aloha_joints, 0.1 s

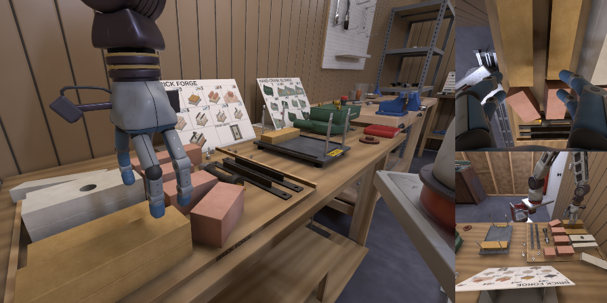R joints -8 26 125 -2 30 40, 695 60 944, 0 -2 -100, 86 -51 1, 91, tips 18 -54 147, 18 54 147, -18 54 147, -18 -54 147. Torso joints 457. Base. Camera 501 288 1096, 30 -89 -34, -95 -32 -1
[-0.144, 0.446, 2.177, -0.030, 0.522, 0.700, 0.73, 0.018, -0.054, 0.147, 0.018, 0.054, 0.147, -0.018, 0.054, 0.147, -0.018, -0.054, 0.147, 0.457, 0.000, 0.000, 0.000]

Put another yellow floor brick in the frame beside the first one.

[-0.244, 0.491, 2.121, -0.013, 0.530, 0.785, 0.73, 0.018, -0.054, 0.146, 0.018, 0.054, 0.147, -0.018, 0.054, 0.147, -0.018, -0.054, 0.147, 0.457, 0.000, 0.000, 0.000]
